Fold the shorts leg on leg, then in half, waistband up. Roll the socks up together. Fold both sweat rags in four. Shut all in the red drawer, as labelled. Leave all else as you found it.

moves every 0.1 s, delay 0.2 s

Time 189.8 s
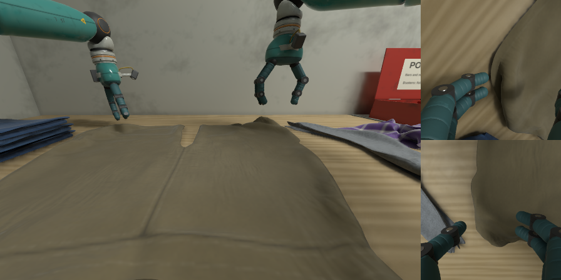C521 R549511358500600491400500501069t500456646i512543647m488542647e588469301 L431526372512599498560491420091t500597632i512489647m488489647e412476300 E500520

L501505496
L502506496
L502506495
L502506495
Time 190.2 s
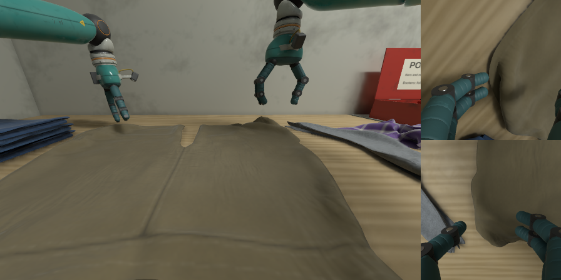C521 R549511358500600491400500501069t500456646i512543647m488542647e588469301 L432528371512599498560491420091t500597632i512489647m488489647e410477299 E500520

L502506495
L503505495
L504504494
L504503494
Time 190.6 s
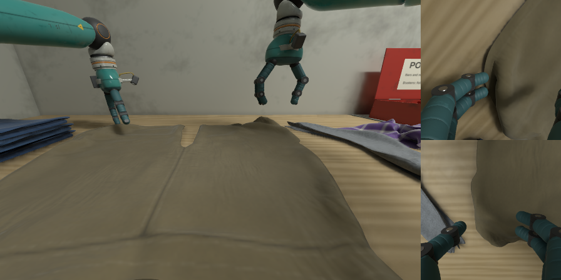C521 R549511358500600491400500501069t500456646i512543647m488542647e588469301 L433530369512599498560491420091t500597632i512489647m488489647e408479298 E500520

L503502496
L503502497
hold
hold
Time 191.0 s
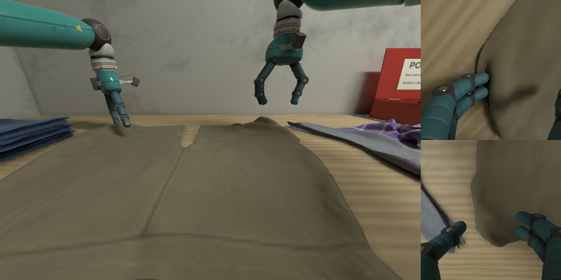C521 R549511358500600491400500501069t500456646i512543647m488542647e588469301 L434532367512599498560491421091t500597632i512489647m488489647e405480297 E500520

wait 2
L500501500
L500502500
L500502500
L501502500
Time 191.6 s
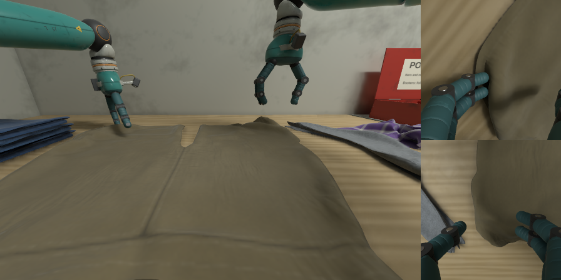C521 R549511358500600491400500501069t500456646i512543647m488542647e588469301 L435532366512599498560491421091t500597632i512489647m488489647e405481297 E500520

L501502500
L500502500
L500502500
hold
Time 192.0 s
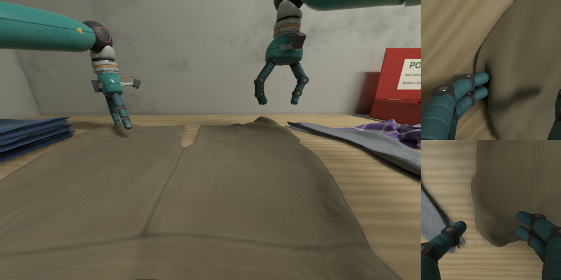C521 R549511358500600491400500501069t500456646i512543647m488542647e588469301 L435533367512599498560491421091t500597632i512489647m488489647e405481297 E500520

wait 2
L499502501501500500500
L498502502501500501500
L496501504502500501500
L495501506502499502500
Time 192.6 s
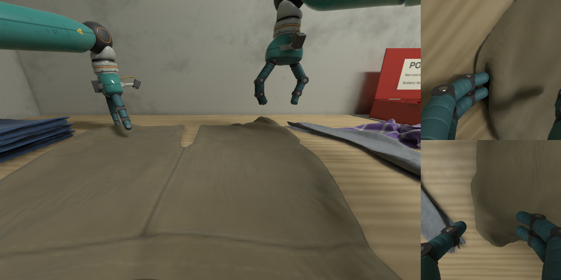C521 R549511358500600491400500501069t500456646i512543647m488542647e588469301 L435533367512599499560492420091t500597632i512489647m488490646e405481296 E500520

L494501507502499502500
L495501507502500502500
L495502506502500501500
L495502506502500501500
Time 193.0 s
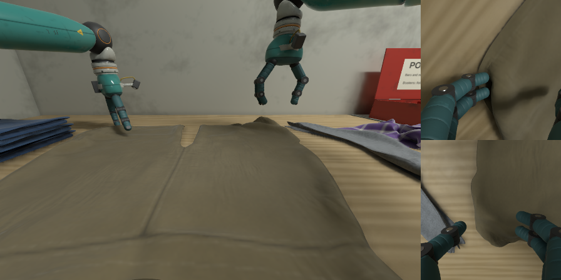C521 R549511358500600491400500501069t500456646i512543647m488542647e588469301 L433533369510600501561495421090t500597632i512489647m488491646e406481297 E500520

L494501506503500502500
R500500501 L494501507503500502500
L494502507502499502500
L495501506502500501500
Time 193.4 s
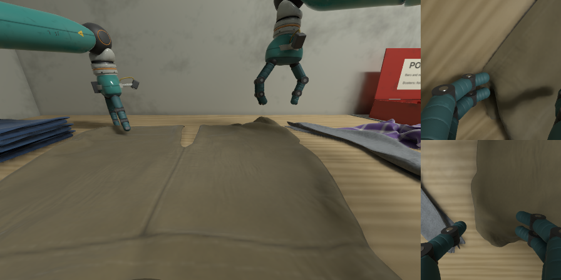C521 R549511358500600491400500501069t500456646i512543647m488542647e588469301 L431534372507600505561499421090t500597632i512490647m488492646e406481297 E500520

L496501505502500501500
L496501504
hold
hold
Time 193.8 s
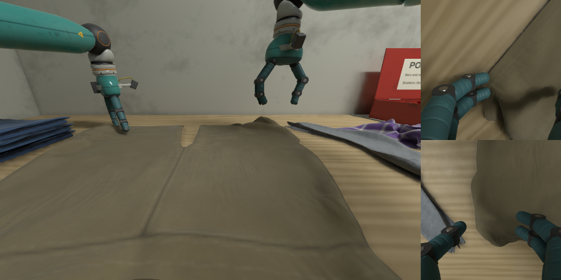C521 R549511358500600491400500501069t500456646i512543647m488542647e588469301 L428534374505600508561503421089t500597632i512489647m488492645e406480297 E500520

hold
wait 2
L500498500
L500495500
L500493501
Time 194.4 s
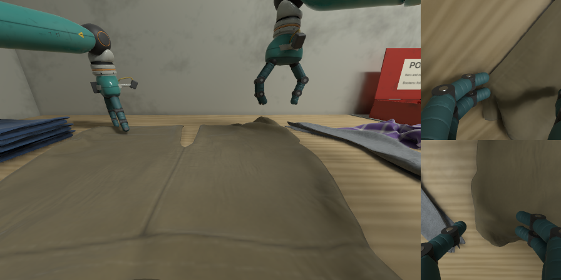C521 R549511358500600491400500501069t500456646i512543647m488542647e588469301 L428534375505600508561503421089t500597632i512489647m488492645e407480298 E500520

L500492500
L499493498500498500500
L496495496500496499500
L493497493500495498500
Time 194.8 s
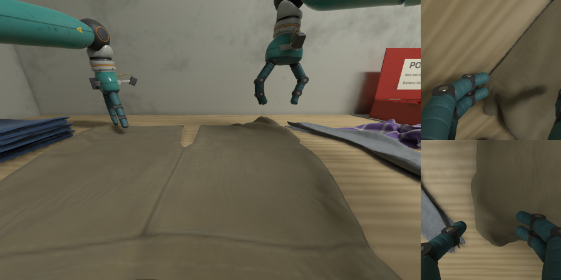C521 R549511358500600491400500501069t500456646i512543647m488542647e588469301 L428531375505600508562503421091t500597632i512489647m488489647e407479298 E500520

L491498491500495498500
L493499490500495498500
L494500491500495498500
L496503493500497498500
